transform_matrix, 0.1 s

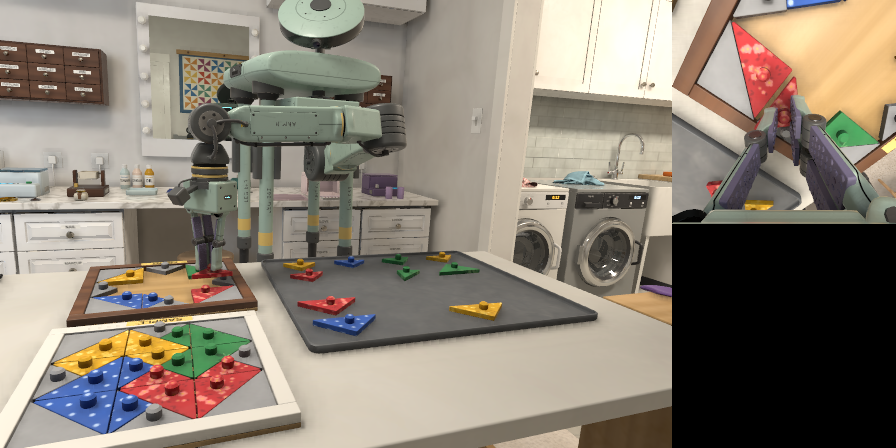R 568 -409 62, 0 0 -100, -85 -53 0, 12. Base. Camera 1373 -589 293, -86 47 -19, 47 88 4
matrix: 0.527 -0.850 0.001 0.568 -0.850 -0.527 0.003 -0.409 -0.002 -0.002 -1.000 0.062; gripper: 0.012
base: 0.000 0.000 0.000

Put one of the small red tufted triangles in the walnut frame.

matrix: 0.522 -0.853 -0.001 0.569 -0.853 -0.522 0.003 -0.409 -0.003 -0.001 -1.000 0.062; gripper: 0.000
